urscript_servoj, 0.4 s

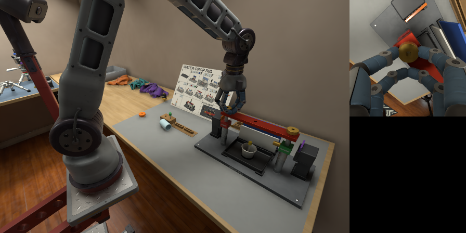R joints 13 22 103 0 54 10, 818 -115 972, 1 0 -100, 93 -38 1, 25, tips 19 -19 146, 18 22 146, -18 5 141, -18 -5 141. Torso joints 353. Base. Camera 355 -488 1291, 42 75 -52, 85 -52 -6
servoj([0.2202, 0.3893, 1.8039, 0.0013, 0.9386, 0.1667])
rq_move(205)
set_thumb([0.019, -0.019, 0.146])
set_index([0.018, 0.022, 0.146])
set_middle([-0.018, 0.005, 0.141])
set_ring([-0.018, -0.005, 0.141])
set_torso([0.353])
set_base([0.000, 0.000, 0.0000])

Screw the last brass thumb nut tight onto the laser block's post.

servoj([0.2012, 0.3654, 1.8422, 0.0031, 0.9247, 1.1021])
rq_move(234)
set_thumb([0.019, 0.004, 0.136])
set_index([0.018, -0.012, 0.130])
set_middle([-0.018, -0.011, 0.133])
set_ring([-0.018, 0.010, 0.133])
set_base([0.000, 0.000, -0.0002])
